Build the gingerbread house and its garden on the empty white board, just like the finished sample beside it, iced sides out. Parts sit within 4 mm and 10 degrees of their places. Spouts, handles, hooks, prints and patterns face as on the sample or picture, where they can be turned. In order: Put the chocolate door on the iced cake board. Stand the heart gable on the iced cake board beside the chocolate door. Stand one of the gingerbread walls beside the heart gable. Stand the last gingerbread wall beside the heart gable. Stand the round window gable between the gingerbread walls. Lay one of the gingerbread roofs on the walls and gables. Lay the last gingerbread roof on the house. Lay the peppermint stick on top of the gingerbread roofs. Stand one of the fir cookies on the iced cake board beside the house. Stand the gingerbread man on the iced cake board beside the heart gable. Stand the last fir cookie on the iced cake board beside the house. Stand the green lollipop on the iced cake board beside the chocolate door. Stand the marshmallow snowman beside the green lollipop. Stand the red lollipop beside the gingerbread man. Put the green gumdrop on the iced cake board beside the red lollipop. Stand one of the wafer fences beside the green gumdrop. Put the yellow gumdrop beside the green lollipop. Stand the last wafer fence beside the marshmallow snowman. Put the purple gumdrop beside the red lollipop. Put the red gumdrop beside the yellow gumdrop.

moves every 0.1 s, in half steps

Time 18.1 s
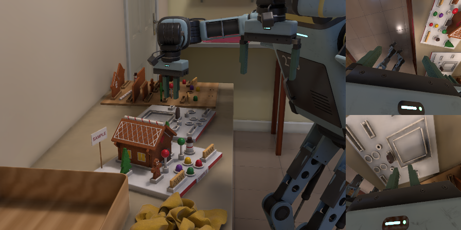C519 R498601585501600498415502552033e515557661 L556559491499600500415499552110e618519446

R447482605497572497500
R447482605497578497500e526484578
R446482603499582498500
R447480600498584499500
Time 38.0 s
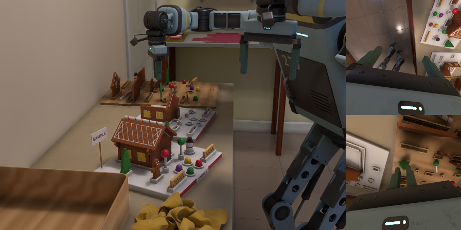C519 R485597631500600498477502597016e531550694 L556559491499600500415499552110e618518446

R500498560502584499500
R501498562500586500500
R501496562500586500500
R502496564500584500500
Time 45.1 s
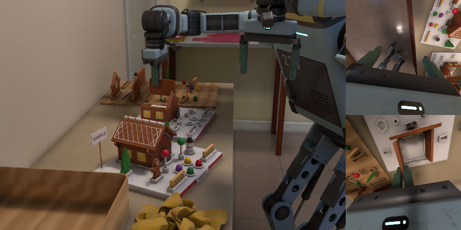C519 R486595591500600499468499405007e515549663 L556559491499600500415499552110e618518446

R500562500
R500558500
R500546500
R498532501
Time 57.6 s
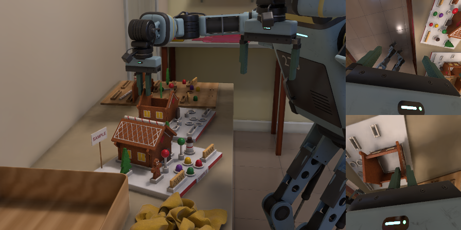C519 R476599582500600499405501532016e513551651 L556559491499600500415499552110e618519446

hold
R500496500
R500482500
R500468500
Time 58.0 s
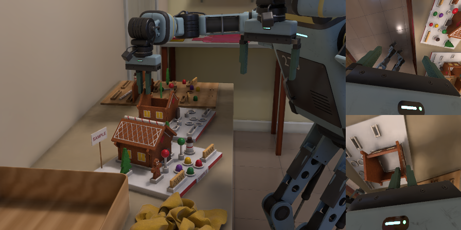C519 R476597582500600499405501532016e513550651 L556559491499600500415499552110e618519446

R501458502
R500456508
R497470532500498500500
R494488560500498500504
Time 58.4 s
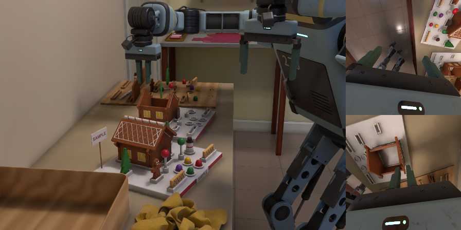C519 R475589587500600499405501531018e513546653 L556559491499600500415499552110e618519446

R490500588500498500500
R487502608500496500500
R487502616500494500500
R487502616500492500500
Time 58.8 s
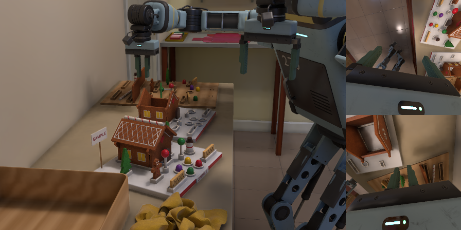C519 R472589609500600499404500528020e517547670 L556559491499600500415499552110e618519446

R487502616500492500500
R487502616500494500500
R487502616500494500500e535492565
R487502616502492499500
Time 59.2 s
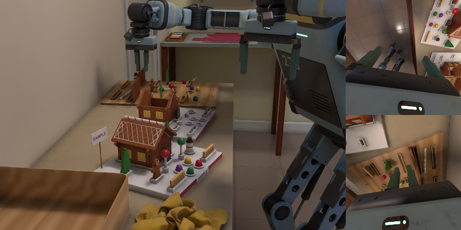C519 R469590634499600499403500522020e525547686 L556559491499600500415499552110e618519446

R488502618502492499500
R487502616500492500500
R487502616500494500500
R487502616500494500500
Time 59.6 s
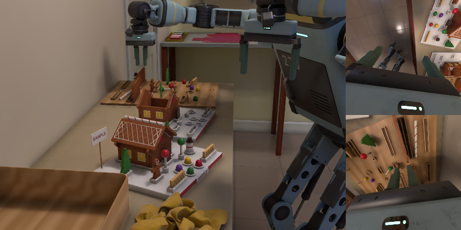C519 R466590659499600499401500517020e533547697 L556559491499600500415499552110e618519446

R487502616500494500500
R488502612500494500500
R488506597
R491512577502498501500
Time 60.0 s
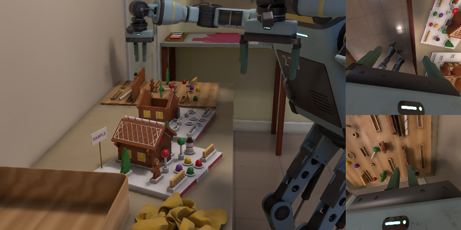C519 R463591682499600499401500514020e538547702 L556559491499600500415499552110e618519446

R495516549502498501500
R497518526
R498512509
hold
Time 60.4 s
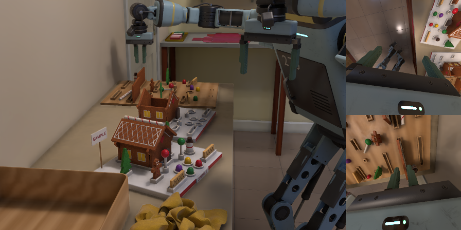C519 R463594687499600500401499513020e539547703 L556559491499600500415499552110e618519446

R500500500
hold
R500502500
R500512500
R500524500
R500538500
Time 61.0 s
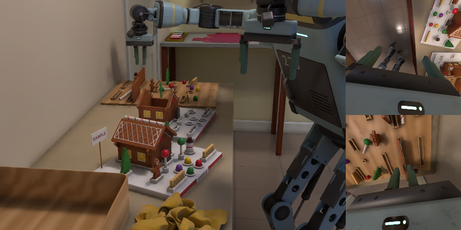C519 R463597687499600500401499513020e539548703 L556559491499600500415499552110e618519446

R500546500
R498546501
R498538501
R500528500
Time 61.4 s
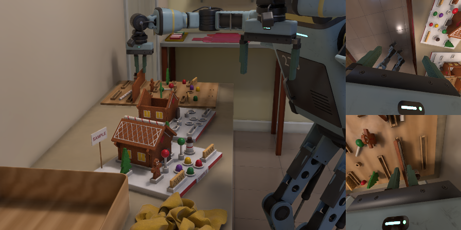C519 R463606687499600500401499513020e539551703 L556559491499600500415499552110e618519446

R500518500e500498500
R500508500
hold
R502502499499498498500
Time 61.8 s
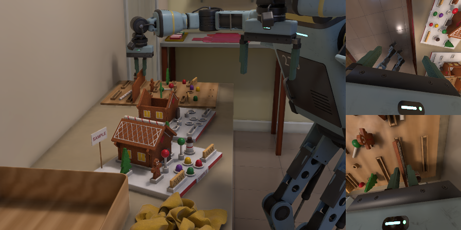C519 R463609687499600499401499513020e539550703 L556559491499600500415499552110e618518446

R500500500499498498480
R500500500500500500500
hold
R500500500
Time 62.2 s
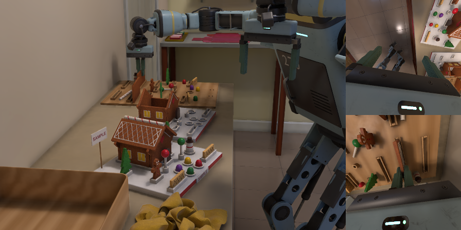C519 R463609687499600499401499512006e539550703 L556559491499600500415499552110e618518446

hold
hold
R500482500
R500462500
R500436500501498502500
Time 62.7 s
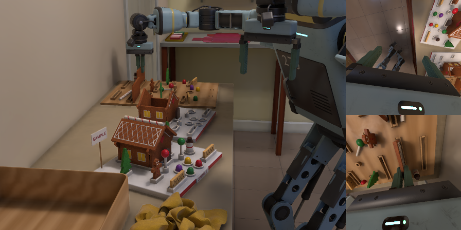C519 R463603687499600499401499512006e539550703 L556559491499600500415499552110e618518446

R501418496501494502500
R502414479500488506500
R506426455501484510500
R512446424501476516500
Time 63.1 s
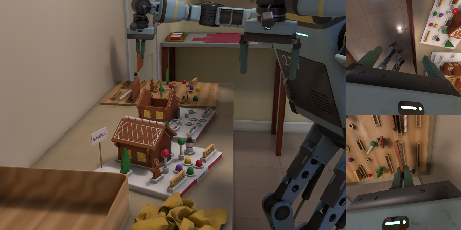C519 R464586680493600500400493502006e540545704 L556559491499600500415499552110e618518446

R515464398499470519500
R517478385498464521500
R517488379494460524500e503496503
R517494377493458525500
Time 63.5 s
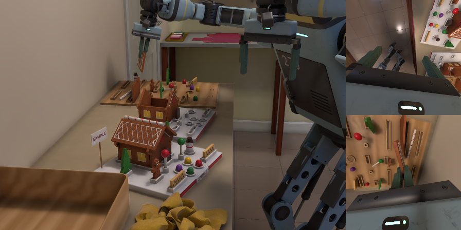C519 R468582656477597494406476476006e541545705 L556559491499600500415499552110e618519446

R519492376491458526500
R518490374489456526500
R518492374487454527500
R520492374482452526500
